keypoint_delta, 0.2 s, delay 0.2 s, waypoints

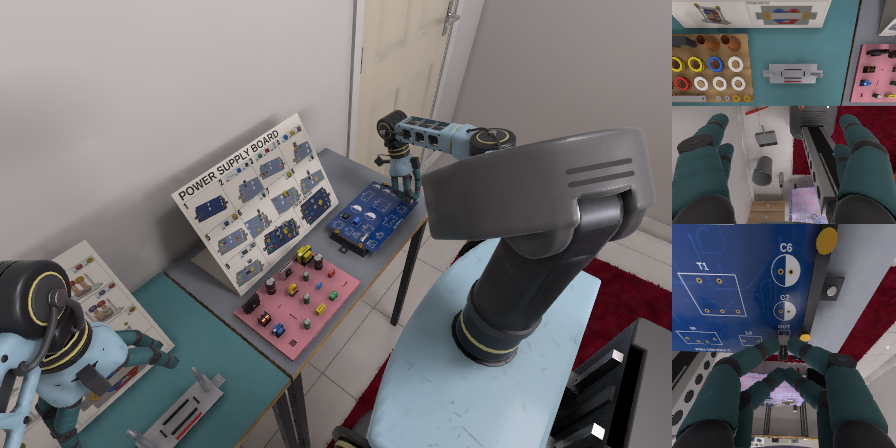R 236 759 828, 32 91 -27, 58 3 81, 5, tips 19 -11 131, 19 10 131, -19 6 130, -19 -5 131. L -268 495 165, 0 100 0, 61 0 79, 112, tips 19 66 131, 19 -66 131, -19 -66 131, -19 66 131. Base. Camera 814, 1 73 68, 100 -2 0

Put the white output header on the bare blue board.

R500507500503500505498500497t500511496i500484492m500486493r500514493 L500500499499500501499500501 B500500500
